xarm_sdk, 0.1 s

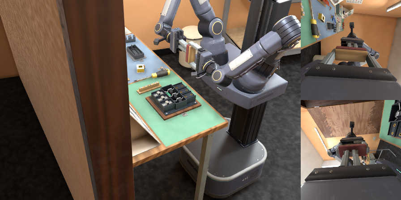R 350 -11 1097, 0 100 0, 0 0 -100, 11. L 351 16 1091, 0 -100 0, 0 0 100, 89. Base. Camera 1170 1066 1915, -38 -66 -64, -87 50 0
right.set_servo_cartesian([349.8, -10.9, 1097.0, -90.2, 0.0, -0.2])
right.set_gripper_position(86)
left.set_servo_cartesian([350.9, 16.0, 1091.2, 89.8, 0.1, 0.2])
left.set_gripper_position(690)
base.move(0.0, 0.0, 0.0)

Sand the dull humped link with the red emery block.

right.set_servo_cartesian([349.5, -7.8, 1101.7, -89.9, -0.1, -0.1])
right.set_gripper_position(0)
left.set_servo_cartesian([350.8, 13.5, 1090.3, 90.0, 0.1, 0.2])
left.set_gripper_position(613)
base.move(0.1, 0.2, 0.0)
